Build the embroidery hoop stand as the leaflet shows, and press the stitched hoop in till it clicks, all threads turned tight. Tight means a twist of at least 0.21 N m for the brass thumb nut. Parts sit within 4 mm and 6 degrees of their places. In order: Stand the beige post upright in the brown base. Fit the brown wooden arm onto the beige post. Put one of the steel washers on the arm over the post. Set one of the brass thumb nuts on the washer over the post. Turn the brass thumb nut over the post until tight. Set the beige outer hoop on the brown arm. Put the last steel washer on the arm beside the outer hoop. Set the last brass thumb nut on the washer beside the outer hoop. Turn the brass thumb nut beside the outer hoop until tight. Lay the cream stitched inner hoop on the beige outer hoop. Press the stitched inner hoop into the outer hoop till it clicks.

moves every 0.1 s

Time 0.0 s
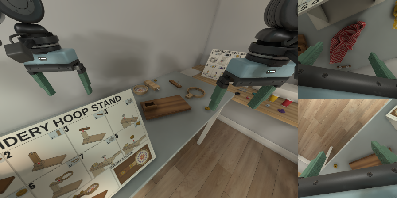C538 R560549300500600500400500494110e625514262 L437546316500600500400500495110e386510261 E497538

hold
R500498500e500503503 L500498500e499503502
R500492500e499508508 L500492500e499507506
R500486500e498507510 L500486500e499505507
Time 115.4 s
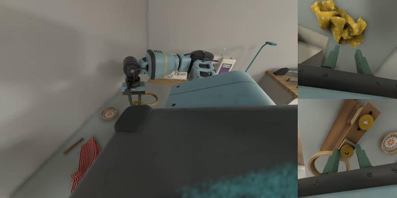C541 R482597351500600501402500482038e559542360 L406598190500600501402500518038e422528115 E430540

R500500500500446500500
R500500500500446499500
R500500500500445499500
R500500500500446500500
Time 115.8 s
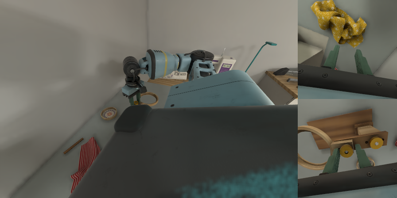C541 R482597351500600500446500416038e559542360 L406598190500600501402500518038e422528115 E430540

R500500500500453500476
R500500500500491500500
R500501500500531500500
R500501500500551500500
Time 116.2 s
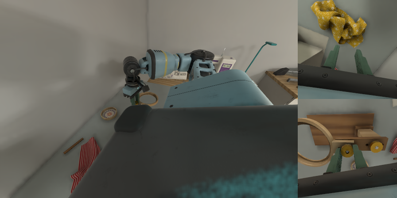C541 R482597351500600500442500418027e559542360 L406598190500600501402500518038e422528115 E430540

R500501500500554500500
R500501500501555500500
R500501500501555501500e500504501
R500501500501554501500
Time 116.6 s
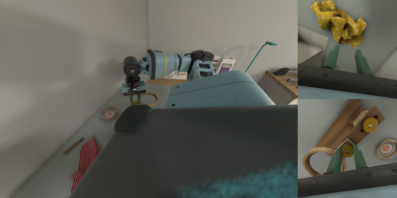C541 R482597351500600501401500486027e559542361 L406598190500600501402500518038e422528115 E430540

R500501501500555501500
R500501500500554501500
R499501500500555501500
R499501500500555501500
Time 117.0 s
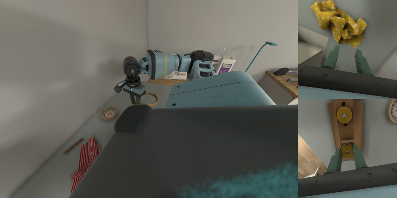C541 R482597351500600500422500563027e559543361 L406598190500600501402500518038e422528115 E430540

R499501500501554501500
R499501500501554501500
R499501501501555501500
R499501501501555501500
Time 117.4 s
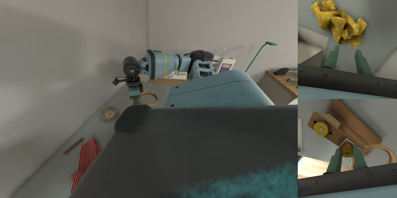C541 R482597351500600500492500600027e559542361 L406598190500600501402500518038e422528115 E430540

R499501501501555501500
R499501501501555501500
R500501501501554501500
R500501501501555501500
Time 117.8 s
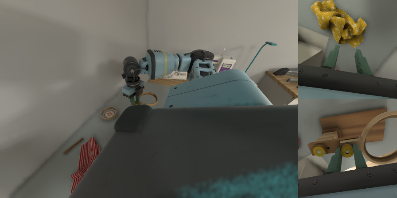C541 R482597351500600500567500574027e559542361 L406598190500600501402500518038e422528115 E430540

R500501501501554500500
R500501500501555500500
R500501500501555500500e499503501
R500501501501554500500
